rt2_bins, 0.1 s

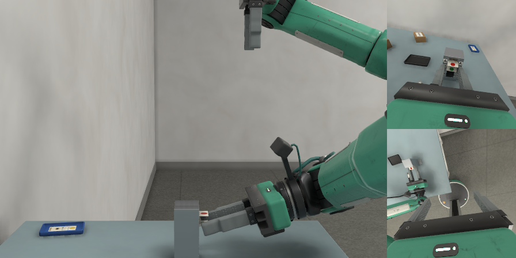R 499 -46 360, 0 0 -100, 0 -100 0, 110. L 584 180 63, 96 4 -29, 5 -100 0, 33. Camera 589 898 315, 3 -99 -14, -100 -3 0

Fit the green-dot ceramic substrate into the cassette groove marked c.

0 128 128 128 128 128 128 0 128 128 128 128 128 128 185
